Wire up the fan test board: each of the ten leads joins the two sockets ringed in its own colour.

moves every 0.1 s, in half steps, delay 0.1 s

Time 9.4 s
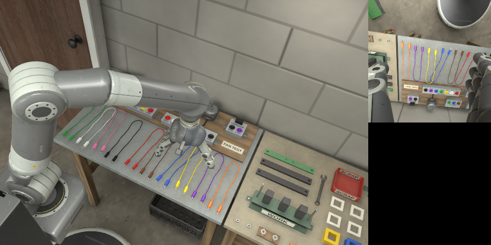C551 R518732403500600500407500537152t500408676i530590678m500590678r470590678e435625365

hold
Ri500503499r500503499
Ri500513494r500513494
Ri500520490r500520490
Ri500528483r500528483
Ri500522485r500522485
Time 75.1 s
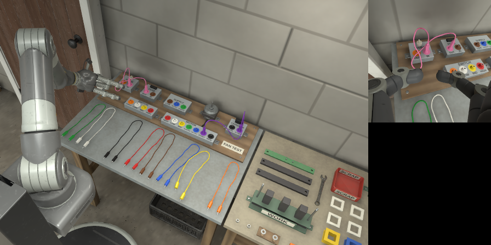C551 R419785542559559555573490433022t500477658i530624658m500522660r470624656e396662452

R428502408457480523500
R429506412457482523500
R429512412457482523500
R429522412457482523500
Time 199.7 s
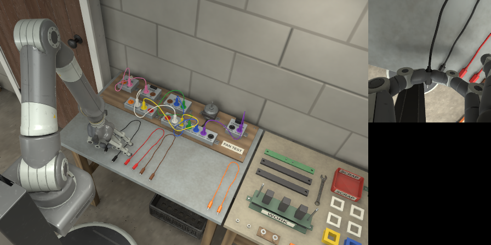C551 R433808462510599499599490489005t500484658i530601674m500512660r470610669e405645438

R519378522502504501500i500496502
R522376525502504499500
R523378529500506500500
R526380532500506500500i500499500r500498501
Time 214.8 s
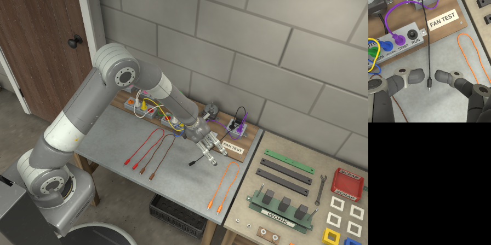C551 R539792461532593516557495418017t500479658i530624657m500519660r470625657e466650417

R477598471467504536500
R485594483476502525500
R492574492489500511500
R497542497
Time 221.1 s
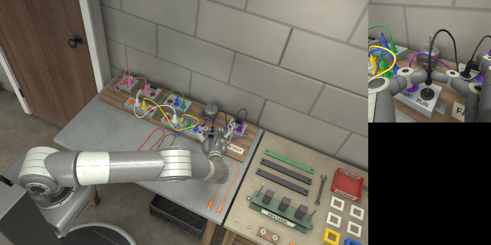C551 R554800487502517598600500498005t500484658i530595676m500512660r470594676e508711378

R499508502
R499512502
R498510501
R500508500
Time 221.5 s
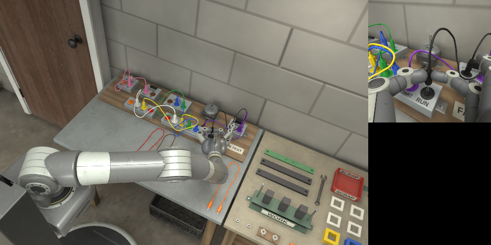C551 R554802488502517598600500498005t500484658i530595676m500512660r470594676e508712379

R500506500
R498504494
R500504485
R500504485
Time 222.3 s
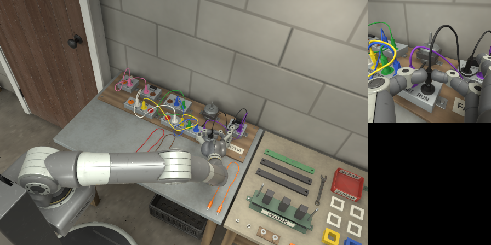C551 R554803486502517599600500498005t500484658i530595676m500512661r470594676e508713378

Rt500514491i500502499m500478486r500503499
R499504496t500519487m500471479
R500506494i500501499m500470478r500501500
R500508494t500520486i500499500m500469477
R500510494r500498501
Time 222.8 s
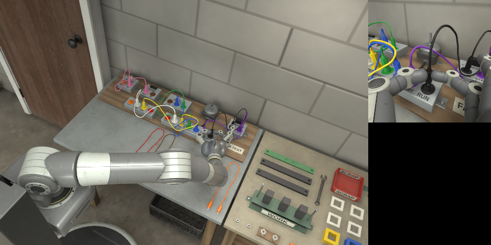C551 R554803486502517599600500498005t500484658i530596676m500512661r470597675e508713378

R501512496
R500512494
R500514494
R500518494
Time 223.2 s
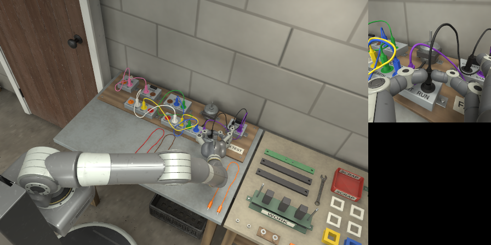C551 R554804486502516599600500498005t500484658i530595676m500512661r470595676e508715378

R500520494
R500516494
R500518494
hold
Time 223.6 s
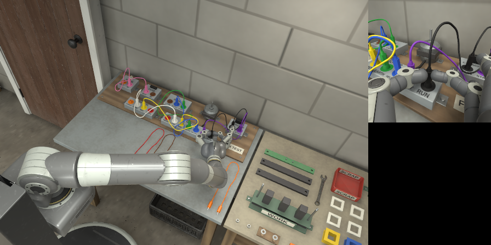C551 R554806486502516599600500498004t500484658i530595676m500512661r470595676e508716378

hold
R500514494
R500510494
R500508494
hold
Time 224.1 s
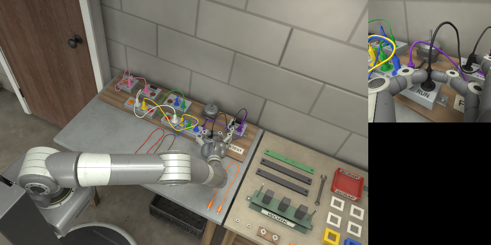C551 R554806486502516599600500498004t500484658i530595676m500512661r470595676e508716378

hold
R499504498t500511494m500483490
R500500500t500501500m500499500
Rt500498500m500501500
Rt500497500m500503500
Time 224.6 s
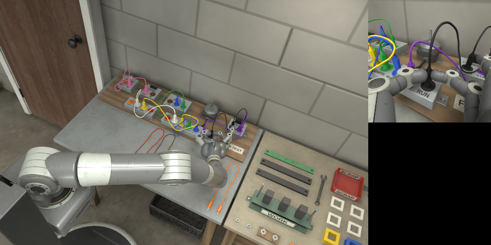C551 R554806486502517599600500498005t500484659i530595676m500512662r470595676e508715378

R500500500t500496500m500504500
R499498498t500492499i500508496m500509499r500508496
R499490490t500489500i500519490m500512499r500517491
R500480477t500492499i500520488r500517490
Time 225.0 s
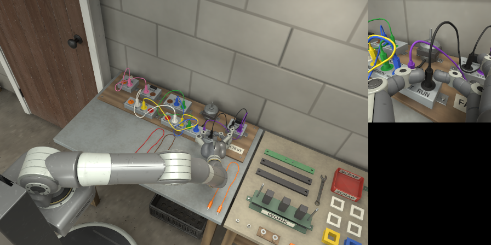C551 R554805485502517598600500498017t500478658i530599674m500518661r470599675e508715378

R501456458i500518488r500516489
R492436442499500498500i500512490m500502500r500513490
R461438434497500490500i500509493r500511491
R425454434494500485500r500507494
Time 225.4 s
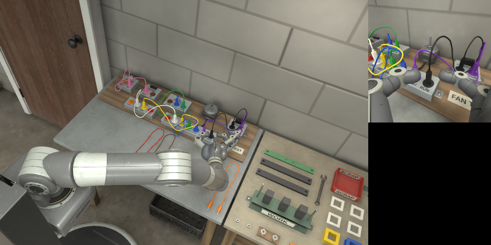C551 R552795475503518598600498497030t500472657i530620660m500526661r470619662e507704372

R402474438491504482500i500503498r500504497
R391488444485506483500
R384496450476508490500
R383500452466510497500
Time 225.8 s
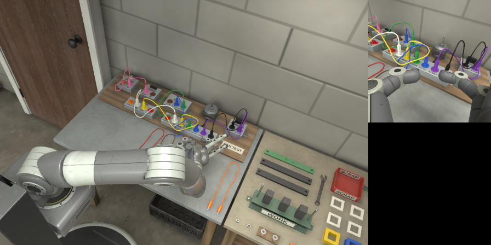C551 R531790462511527596599486493031t500472658i530625657m500526661r470625657e502685361

R388504457457506504500e447392517
R398506462451502510500e435388541
R407508466445500511500e423388565
R410510469439494511500e415394580
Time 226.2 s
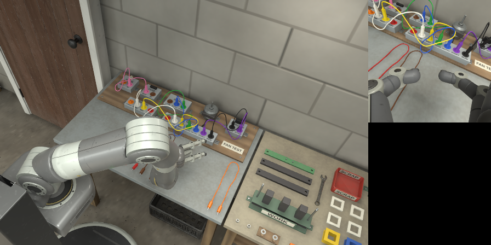C551 R508792452514557581599487492031t500472658i530625657m500526661r470624657e490662365

R416514474436490510500
R426520475437486505500
R433526477440484500500
R438532480443482497500
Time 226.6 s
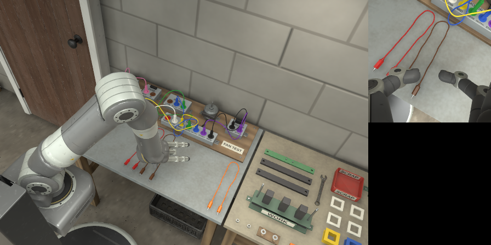C551 R490796445505587549600491505031t500472658i530625657m500526661r470624657e473643381

R442542485445482497500e489506563
R451552487449482496500e509528570
R459560489453482495500e520544579
R469564494465486495500e519550584
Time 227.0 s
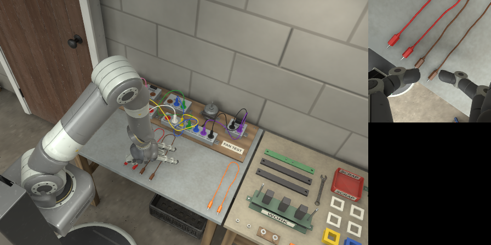C551 R478806440503599514598494520031t500472658i530625657m500526661r470624657e470643396

R479566498482492497500e513550582
R491546498493498498500e504534557
R498518499e499514525
Re498502507
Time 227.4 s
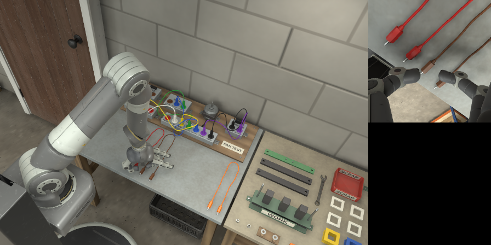C551 R475817439505600501596495526031t500472658i530625657m500526661r470624657e473653411

hold
hold
hold
R498514501
R499526502
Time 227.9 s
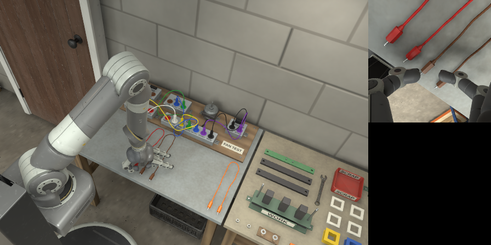C551 R475817439505600501596495526031t500472658i530625657m500526661r470624657e472653412

R499526502
R500518500
R500510500
R500506500
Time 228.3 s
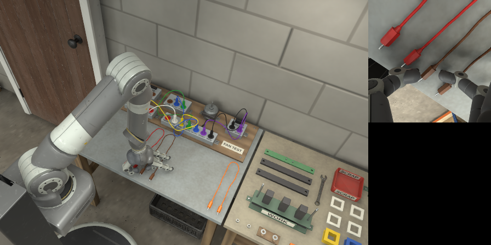C551 R475822440505600501596495526031t500472658i530625657m500526661r470624657e474657416

hold
hold
hold
Rt500505500m500494499
